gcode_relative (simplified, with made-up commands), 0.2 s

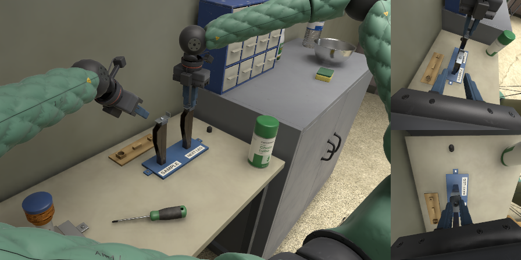R 736 24 200, 0 -1 -100, -88 -48 0, 17. L 678 238 246, 27 -67 -69, -93 -38 0, 38. Camera -11 545 674, 68 -50 -54, -56 -83 7

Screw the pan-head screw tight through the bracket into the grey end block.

T1 G91 G1 X0.5 Y0.2 Z0.2 A0.2 B0.2 C23.8 S16.8
T2 G91 G1 X0.0 Y-0.1 Z0.0
